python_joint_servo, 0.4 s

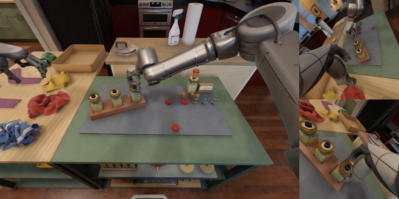R joints 101 32 -107 100 58 -38 75, 672 88 151, -1 0 -100, 81 59 0, 51, tips 13 17 134, 26 83 135, 7 84 135, -11 46 60. L joints 38 96 -22 102 124 -73 -38, 545 480 305, 0 0 -100, -54 84 0, 67, tips 12 -9 134, 25 -93 136, 7 -93 135, -11 -43 71. Torso joints 680. Base. Head 0 46. Camera 137 3 600, 69 0 -72, 0 -100 0
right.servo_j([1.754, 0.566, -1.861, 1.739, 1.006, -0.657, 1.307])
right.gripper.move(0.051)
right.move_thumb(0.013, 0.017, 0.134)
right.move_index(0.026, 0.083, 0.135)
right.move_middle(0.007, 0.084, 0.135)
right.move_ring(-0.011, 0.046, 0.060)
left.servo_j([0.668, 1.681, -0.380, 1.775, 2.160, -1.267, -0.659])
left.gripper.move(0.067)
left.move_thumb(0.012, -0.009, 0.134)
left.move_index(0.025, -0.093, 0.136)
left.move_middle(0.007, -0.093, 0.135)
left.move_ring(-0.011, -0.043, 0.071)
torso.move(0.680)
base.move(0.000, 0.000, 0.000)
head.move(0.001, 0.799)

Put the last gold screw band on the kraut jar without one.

right.servo_j([1.774, 0.402, -1.802, 1.692, 1.073, -1.227, 2.007])
right.gripper.move(0.036)
right.move_thumb(0.014, 0.036, 0.131)
right.move_index(0.025, 0.073, 0.134)
right.move_middle(0.007, 0.073, 0.133)
left.servo_j([0.666, 1.682, -0.380, 1.776, 2.160, -1.265, -0.660])
left.gripper.move(0.068)
left.move_index(0.025, -0.094, 0.135)
left.move_middle(0.006, -0.093, 0.135)
left.move_ring(-0.011, -0.044, 0.071)
